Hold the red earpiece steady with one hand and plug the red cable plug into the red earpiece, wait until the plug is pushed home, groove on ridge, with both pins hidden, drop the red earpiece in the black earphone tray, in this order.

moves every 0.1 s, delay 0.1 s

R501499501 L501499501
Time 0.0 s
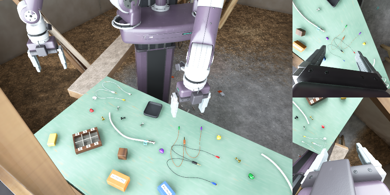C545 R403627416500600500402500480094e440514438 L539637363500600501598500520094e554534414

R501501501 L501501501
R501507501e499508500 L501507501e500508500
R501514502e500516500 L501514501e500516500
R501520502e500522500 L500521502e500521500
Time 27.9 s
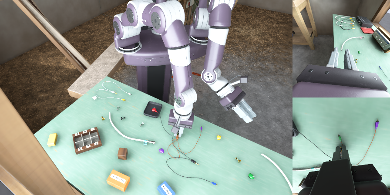C545 R538684372500600500597500477008e519567402 L605654368563545437429500429022e570566437

R499499501500500500508
hold
hold
hold
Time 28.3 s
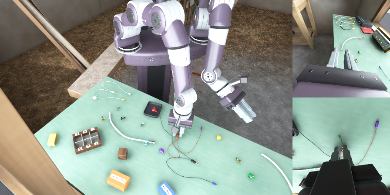C545 R538684372500600500597500477016e519567402 L605654368563545437429500429022e570566437

R500494500
R500487500
R500478501
R499469501
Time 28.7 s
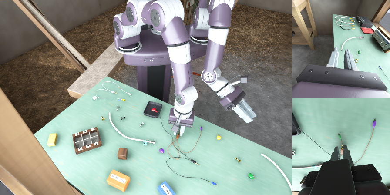C545 R538681372500600500597500477016e518565403 L605654368563545437429500429022e570566437

R499462501
R500457501
R500457500
R500461500
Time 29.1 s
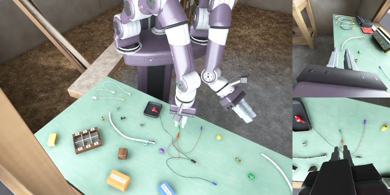C545 R538664372500600499597500477016e515554408 L605654368563545437429500429022e570566437

R500473501
R500488501
hold
hold
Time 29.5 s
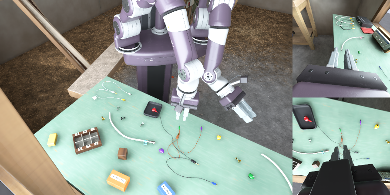C545 R538655372500600500597500477016e512548413 L605654368563545437429500429022e570566437

hold
hold
hold
hold
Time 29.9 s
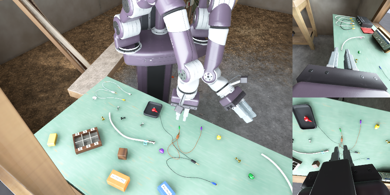C545 R538656372500600500597500477016e512548412 L605654368563545437429500429022e570566437

hold
hold
hold
hold
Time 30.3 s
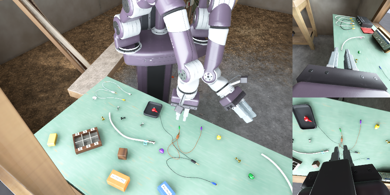C545 R538656372500600500597500477016e512548412 L605654368563545437429500429022e570566437

done
